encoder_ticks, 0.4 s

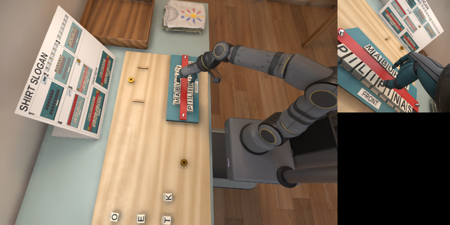R joints 52 0 11 118 40 39 -69, 411 -201 73, 1 -1 -100, 100 1 1, 26, tips 12 13 105, 13 66 106, 5 36 58. Torso joints 358. Base. Camera 500 223 739, -4 -38 -93, -100 -7 7
2638,2054,2168,3395,2506,2487,1260,26,12,13,105,13,66,106,5,36,58,358,0,0,2048

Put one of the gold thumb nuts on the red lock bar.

2637,2027,2163,3354,2465,2544,1317,30,12,10,104,13,68,105,5,36,62,358,0,0,2048
